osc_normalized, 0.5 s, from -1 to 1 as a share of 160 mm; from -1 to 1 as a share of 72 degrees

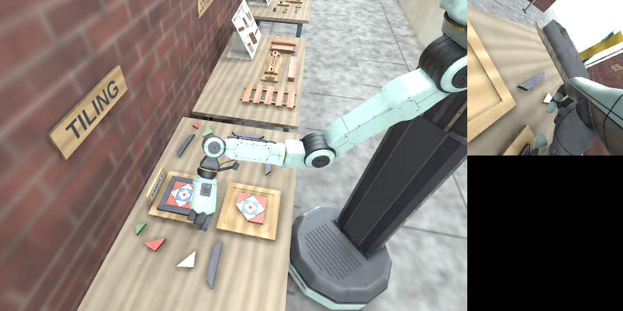R 729 -199 62, 31 -13 -94, 45 89 3, 28, tips 22 24 129, 22 89 130, 8 52 89, -13 48 80. Base. Camera 861 268 894, -34 -59 -74, -87 50 0

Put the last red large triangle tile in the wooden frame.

[0.128, -0.019, -0.124, 0.014, 0.077, 0.062, 0.50, 0.000, 0.000, 0.000, 0.000, 0.000, 0.000, 0.000, 0.000, 0.000, 0.000, 0.000, 0.000, 0.000, 0.000, 0.000]
